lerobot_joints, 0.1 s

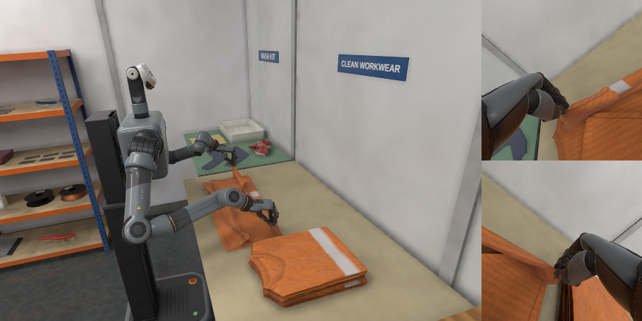R joints -16 40 -10 124 8 -44 32, 519 -314 95, 33 1 -94, 94 3 33, 0, tips 17 36 124, 24 50 125, 6 51 126, -13 47 121. L joints -11 33 -29 141 -12 -77 47, 457 195 153, 24 2 -97, -97 -10 -24, 0, tips 13 -45 122, 24 -51 125, 6 -51 126, -13 -47 121. Torso joints 687. Base. Camera 226 -1308 791, 17 91 -38, 98 -21 -6
{"right_j1.pos": -16.4, "right_j2.pos": 40.1, "right_j3.pos": -10.2, "right_j4.pos": 123.8, "right_j5.pos": 8.3, "right_j6.pos": -44.0, "right_j7.pos": 32.3, "right_grip.pos": 0, "right_thumb_x.pos": 16.6, "right_thumb_y.pos": 35.5, "right_thumb_z.pos": 124.0, "right_index_x.pos": 23.7, "right_index_y.pos": 50.1, "right_index_z.pos": 124.8, "right_middle_x.pos": 5.6, "right_middle_y.pos": 51.4, "right_middle_z.pos": 126.2, "right_ring_x.pos": -12.6, "right_ring_y.pos": 47.4, "right_ring_z.pos": 121.3, "left_j1.pos": -10.5, "left_j2.pos": 33.3, "left_j3.pos": -28.6, "left_j4.pos": 140.6, "left_j5.pos": -12.1, "left_j6.pos": -76.7, "left_j7.pos": 46.9, "left_grip.pos": 0, "left_thumb_x.pos": 13.4, "left_thumb_y.pos": -45.3, "left_thumb_z.pos": 122.3, "left_index_x.pos": 23.8, "left_index_y.pos": -51.2, "left_index_z.pos": 125.0, "left_middle_x.pos": 5.6, "left_middle_y.pos": -50.9, "left_middle_z.pos": 126.3, "left_ring_x.pos": -12.6, "left_ring_y.pos": -47.4, "left_ring_z.pos": 120.6, "t1.pos": 687.0, "forward.pos": 0.0, "left.pos": 0.0, "turn_left.pos": 0.0}

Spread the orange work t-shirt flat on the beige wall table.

{"right_j1.pos": -19.4, "right_j2.pos": 38.1, "right_j3.pos": -10.0, "right_j4.pos": 123.7, "right_j5.pos": 5.3, "right_j6.pos": -40.6, "right_j7.pos": 32.3, "right_grip.pos": 0, "right_thumb_x.pos": 22.7, "right_thumb_y.pos": 75.8, "right_thumb_z.pos": 102.3, "right_index_x.pos": 21.8, "right_index_y.pos": 25.9, "right_index_z.pos": 111.9, "right_middle_x.pos": 5.6, "right_middle_y.pos": 36.2, "right_middle_z.pos": 117.8, "right_ring_x.pos": -12.1, "right_ring_y.pos": 47.4, "right_ring_z.pos": 121.3, "left_j1.pos": -16.6, "left_j2.pos": 33.9, "left_j3.pos": -30.5, "left_j4.pos": 141.7, "left_j5.pos": -17.4, "left_j6.pos": -72.1, "left_j7.pos": 48.7, "left_grip.pos": 0, "left_thumb_x.pos": 22.7, "left_thumb_y.pos": -80.3, "left_thumb_z.pos": 101.6, "left_index_x.pos": 21.9, "left_index_y.pos": -27.5, "left_index_z.pos": 112.5, "left_middle_x.pos": 5.6, "left_middle_y.pos": -35.7, "left_middle_z.pos": 117.5, "left_ring_x.pos": -12.2, "left_ring_y.pos": -48.1, "left_ring_z.pos": 121.4, "t1.pos": 687.0, "forward.pos": 0.1, "left.pos": 0.0, "turn_left.pos": 0.0}
